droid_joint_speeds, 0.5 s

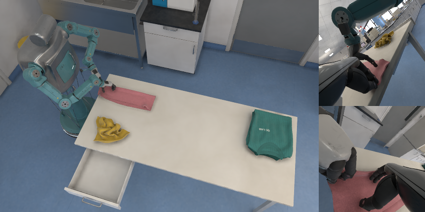R joints 35 8 -52 96 22 -79 13, 429 23 845, -10 -9 -99, 73 67 -14, 60, tips 15 9 124, 21 83 126, 4 84 125. L joints 26 45 -78 128 -21 -53 65, 341 62 849, 30 -18 -94, -79 50 -35, 0, tips 12 -40 124, 21 -46 124, 6 -51 126. Torso joints 349. Base. Camera 1277 -1056 2678, -18 49 -85, 95 30 -3

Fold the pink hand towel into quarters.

[0.00, 0.00, 0.00, 0.00, 0.00, 0.00, 0.00, 0.35, 0.000, 0.000, 0.000, 0.000, 0.000, 0.000, 0.000, 0.000, 0.000, -0.28, 0.06, 0.05, -0.06, -0.70, 0.20, 0.40, 1.00, 0.000, 0.000, 0.000, 0.000, 0.000, 0.000, 0.000, 0.000, 0.000, 0.000, 0.000, 0.000, 0.000]
